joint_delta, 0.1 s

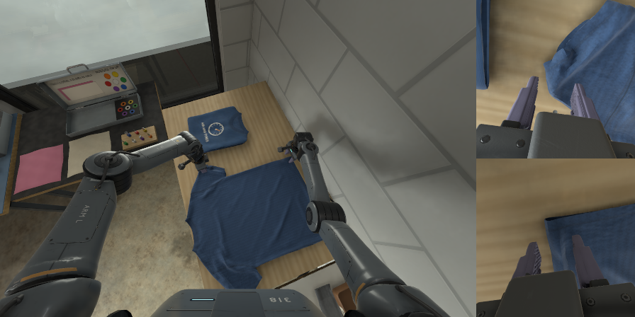R joints 29 4 4 46 -6 -75 71, 569 -298 48, 0 0 -100, -94 -34 0, 44. L joints 66 20 -113 58 -52 -4 62, 509 198 50, 0 0 -100, -94 -35 0, 46. Torso joints 698. Base. Head 0 69. Camera 216 0 925, 36 0 -93, 0 -100 0

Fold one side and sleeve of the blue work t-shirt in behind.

R524503495428507550493500 L477477495449519510482500 B500500500
